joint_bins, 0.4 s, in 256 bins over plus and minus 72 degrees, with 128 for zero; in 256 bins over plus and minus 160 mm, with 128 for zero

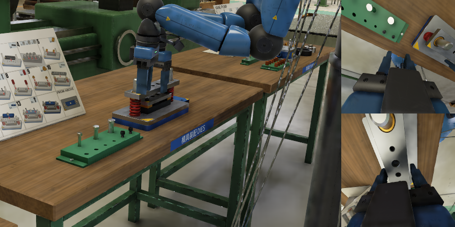R joints -27 16 79 0 -95 138, 484 -13 103, 0 -1 -100, -93 36 0, 65. L joints -2 6 102 0 -106 -2, 475 205 156, 3 0 -100, -6 -100 0, 37. Torso joints 830. Base. Camera 203 1577 529, 13 -94 -30, -99 -16 7

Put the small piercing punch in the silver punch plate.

128 128 127 128 128 128 176 128 128 128 128 128 128 100 128 128 128 128
